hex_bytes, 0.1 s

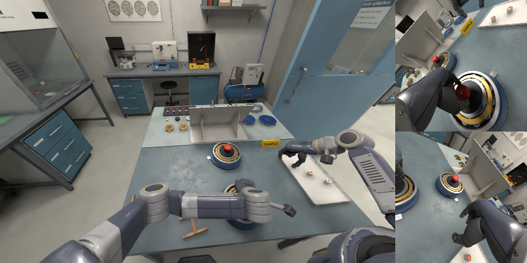R 419 510 377, 0 100 0, -64 0 77, 28, tips 15 17 124, 15 76 126, 6 43 74, -10 40 66, -21 39 59. L 203 590 243, -1 100 0, -27 0 -96, 20, tips 15 -23 124, 15 -72 125, 6 -43 72, -10 -40 63, -21 -40 57. Base. Camera 682, 0 66 76, 100 0 0

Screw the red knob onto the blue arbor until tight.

8057FE7FD800800800B6A8008008008008008008008008008008008008008008008008057FF800800800F4F8008008008068107F48008008008008008008037F97ED800800800
